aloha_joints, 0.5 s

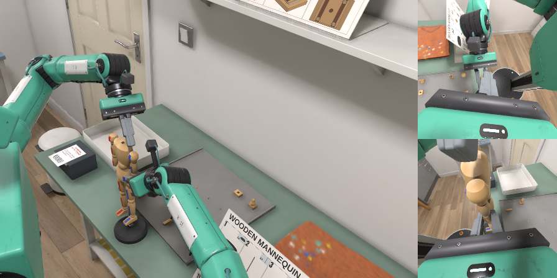R joints 92 20 -90 112 -64 36 -29, 405 171 1050, -27 80 -54, 94 33 1, 17. L joints 99 69 -69 127 -48 70 -27, 404 171 1177, 0 -71 -70, -100 1 -1, 0. Torso joints 593. Base. Camera 247 -639 1795, 34 73 -60, 92 -39 5
[1.736, 1.201, -1.210, 2.224, -0.846, 1.217, -0.480, 0.00, 1.603, 0.347, -1.574, 1.958, -1.126, 0.628, -0.513, 0.15, 0.593, 0.000, 0.000, 0.000]

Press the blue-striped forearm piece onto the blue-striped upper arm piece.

[1.736, 1.201, -1.209, 2.225, -0.845, 1.217, -0.479, 0.00, 1.612, 0.346, -1.571, 1.959, -1.121, 0.636, -0.506, 0.28, 0.593, 0.000, 0.000, 0.000]
